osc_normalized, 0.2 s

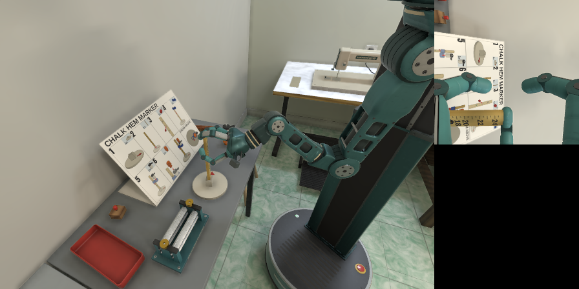R 461 -337 1046, 72 -69 5, -36 -31 88, 47, tips 0 -32 136, 28 16 136, -28 16 137. Base. Camera 716 137 1462, -44 -64 -63, -80 60 -5

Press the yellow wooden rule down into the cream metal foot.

[0.000, -0.002, 0.025, 0.000, 0.000, 0.000, 0.37, 0.000, 0.000, 0.000, 0.000, 0.000, 0.000, 0.000, 0.000, 0.000, 0.000, 0.000, 0.000]
